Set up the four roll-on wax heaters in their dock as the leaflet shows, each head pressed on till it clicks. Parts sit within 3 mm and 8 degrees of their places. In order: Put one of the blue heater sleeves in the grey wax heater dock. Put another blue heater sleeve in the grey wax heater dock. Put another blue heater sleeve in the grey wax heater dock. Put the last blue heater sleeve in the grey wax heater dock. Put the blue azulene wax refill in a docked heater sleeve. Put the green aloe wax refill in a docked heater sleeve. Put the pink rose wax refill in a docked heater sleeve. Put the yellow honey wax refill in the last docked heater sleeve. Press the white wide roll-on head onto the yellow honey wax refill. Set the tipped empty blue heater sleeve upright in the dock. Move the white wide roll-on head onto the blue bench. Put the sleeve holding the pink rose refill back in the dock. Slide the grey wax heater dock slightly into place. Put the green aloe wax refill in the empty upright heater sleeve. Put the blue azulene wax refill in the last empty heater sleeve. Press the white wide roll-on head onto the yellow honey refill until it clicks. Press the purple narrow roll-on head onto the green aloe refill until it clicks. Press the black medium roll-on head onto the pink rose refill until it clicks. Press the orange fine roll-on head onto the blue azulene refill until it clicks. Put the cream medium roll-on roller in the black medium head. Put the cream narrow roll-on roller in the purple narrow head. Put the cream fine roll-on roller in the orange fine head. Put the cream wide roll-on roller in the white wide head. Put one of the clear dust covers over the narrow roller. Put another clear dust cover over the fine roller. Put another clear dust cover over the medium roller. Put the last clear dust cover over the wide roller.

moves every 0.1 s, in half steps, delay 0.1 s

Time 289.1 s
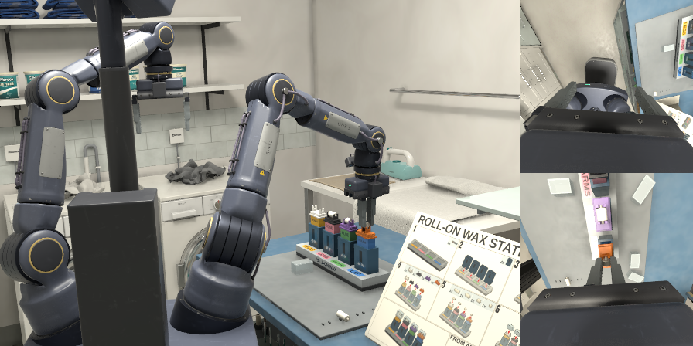C512 R567616618499600503590500544015e506526578 L439547613500600500599500511110e390519559

hold
hold
hold
hold
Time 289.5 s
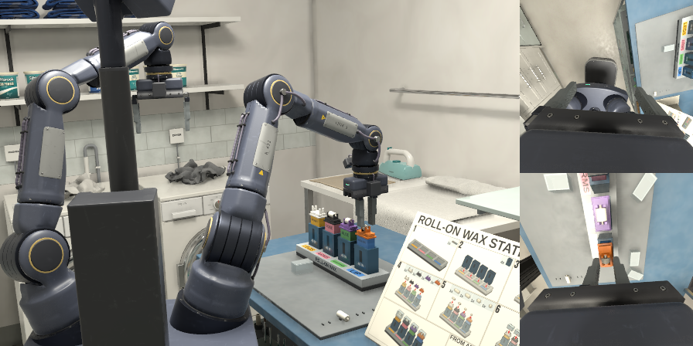C512 R567616618501600500590500544025e505527580 L439547613500600500599500511110e390519559

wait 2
R498486498
R498474496500500500503
R493464484
R486462469
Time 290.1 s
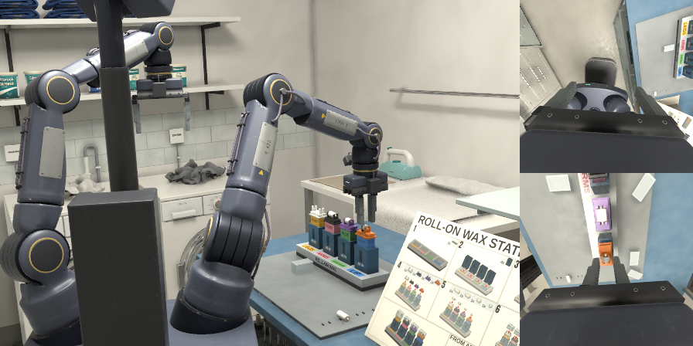C512 R567613618500600500590500544025e504525577 L438547613500600500599500511110e390519559

R473472444
R466488426e491464416
R468502432e498472426
R477508453e503484446
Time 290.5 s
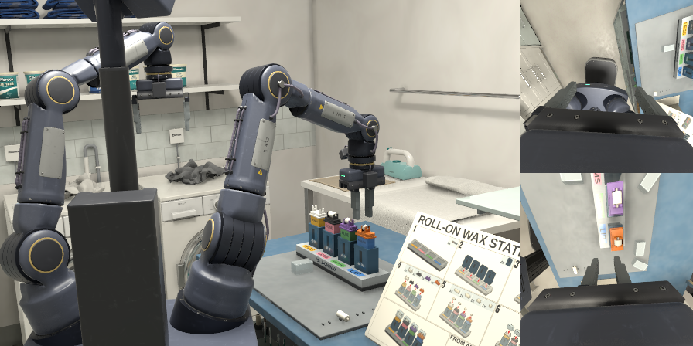C512 R561609605501600500590499544028e503518561 L438547613500600500599500511110e390518559

R484508463e511492449
R482508463e528496426
R482508461e569510382
R477518453e592530360
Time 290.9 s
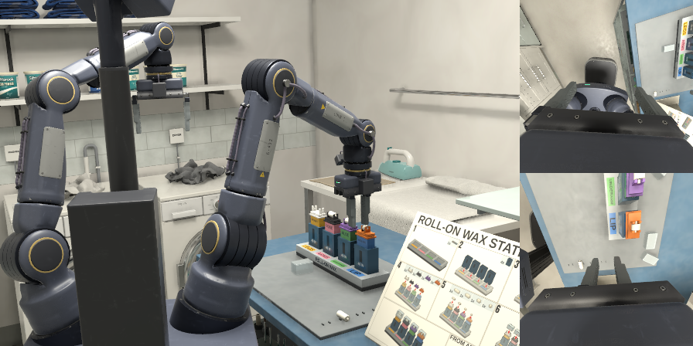C512 R558611598501600500590500544028e511517543 L438548613500600500599500511110e390519559

R474528441e575536375
R474530435
R466540430500498500500
R463550424
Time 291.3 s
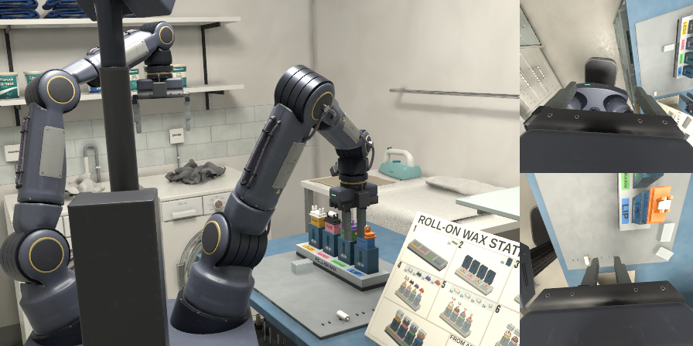C512 R553617585501600500590499544028e522524520 L439547613500600500599500511110e390518559

R465562424
R468572432
R472580442e500502498
R477582453e510498525
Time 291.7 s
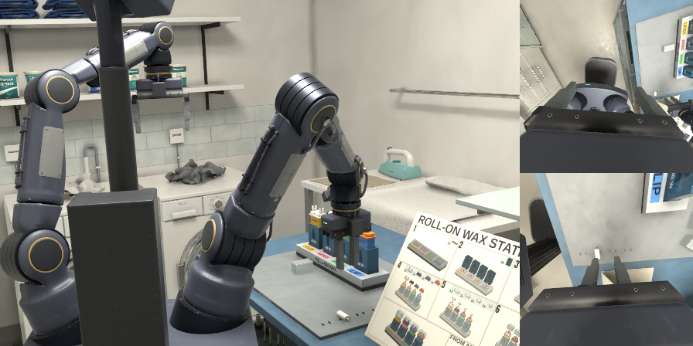C512 R546632570500600500590500545028e521526513 L438547613500600500599500511110e390519559

R484576469e521496545
R491564485e529502548
R496542494
R498526496
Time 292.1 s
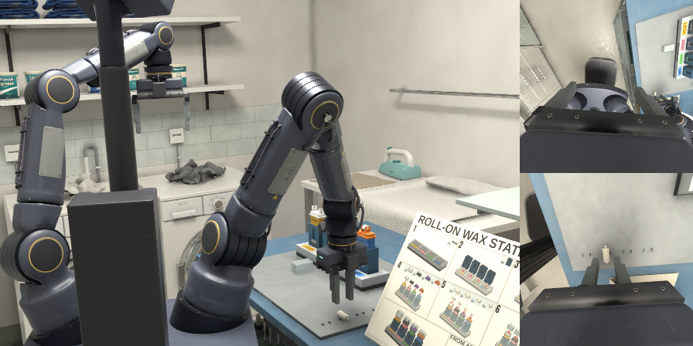C512 R543647565500600500589500545028e525526520 L439547613500600500599500511110e390519559

R498512496
hold
hold
hold
